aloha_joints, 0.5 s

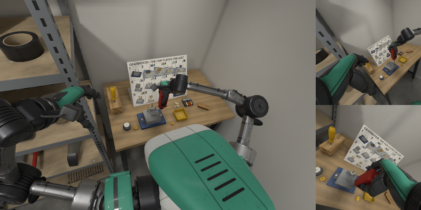R joints 130 36 -89 109 84 -87 73, 485 -41 248, 0 3 -100, 100 3 0, 36, tips 19 21 124, 21 72 126, 4 71 126, -13 68 122, -27 66 109. L joints 121 71 -29 112 115 -110 52, 276 253 458, 14 -36 -92, -96 17 -21, 90, tips 15 6 124, 21 -99 125, 4 -100 125, -12 -100 122, -28 -100 105. Torso joints 212. Base. Camera -26 160 850, 60 -21 -77, -21 -97 11
[2.106, 1.240, -0.498, 1.948, 2.001, -1.926, 0.906, 0.94, 0.015, 0.006, 0.124, 0.021, -0.099, 0.125, 0.004, -0.100, 0.125, -0.012, -0.100, 0.122, -0.028, -0.100, 0.105, 2.262, 0.628, -1.557, 1.904, 1.471, -1.514, 1.270, 0.37, 0.019, 0.021, 0.124, 0.021, 0.072, 0.126, 0.004, 0.071, 0.126, -0.013, 0.068, 0.122, -0.027, 0.066, 0.109, 0.212, 0.000, 0.000, 0.000]

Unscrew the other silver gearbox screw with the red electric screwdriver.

[2.104, 1.239, -0.500, 1.947, 1.998, -1.924, 0.905, 0.94, 0.015, 0.005, 0.124, 0.021, -0.099, 0.125, 0.004, -0.099, 0.125, -0.012, -0.100, 0.122, -0.028, -0.100, 0.105, 2.230, 0.639, -1.575, 1.940, 1.432, -1.491, 1.297, 0.21, 0.019, 0.057, 0.111, 0.020, 0.050, 0.120, 0.005, 0.060, 0.122, -0.012, 0.063, 0.121, -0.027, 0.066, 0.109, 0.212, 0.000, 0.000, 0.000]
